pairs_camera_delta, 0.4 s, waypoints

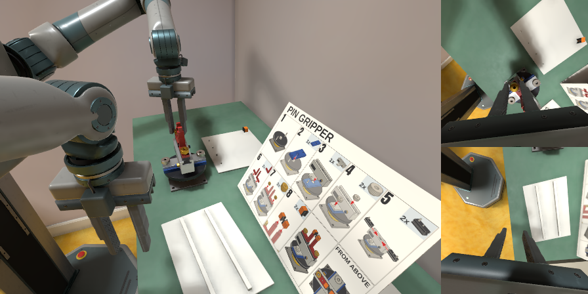R -163 174 422, 3 84 55, 100 -7 5, 44. L -138 -56 764, 3 84 55, 98 8 -18, 30. Base. Camera 519, -3 -84 -55

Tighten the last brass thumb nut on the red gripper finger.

R: position x=+0 y=+0 z=+0 | L: position x=+0 y=+1 z=-1 rotation rx=+0.0 ry=+0.1 rz=+0.1 grip=-30 | base forward=+0 left=+0 turn_left=+0.0
